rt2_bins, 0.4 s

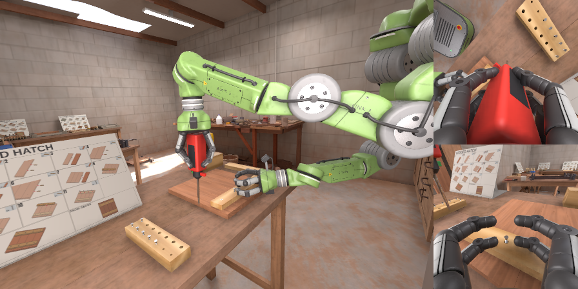R 554 79 70, 96 25 -14, 26 -97 0, 24, tips 18 -20 130, 18 20 131, -18 20 131, -18 -20 131. L 600 242 196, 0 0 -100, 85 52 0, 18, tips 20 16 144, 18 -18 145, -18 -17 145, -18 18 145. Base. Camera 288 699 364, 46 -86 -21, -89 -46 -6

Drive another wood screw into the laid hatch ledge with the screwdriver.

0 107 122 159 128 128 128 206 128 128 128 128 128 128 128 128 128 128 128 128 128 128 128 128 128 128 248 128 128 128 128 128 128 128 128 128 128 128 128 128 128 128
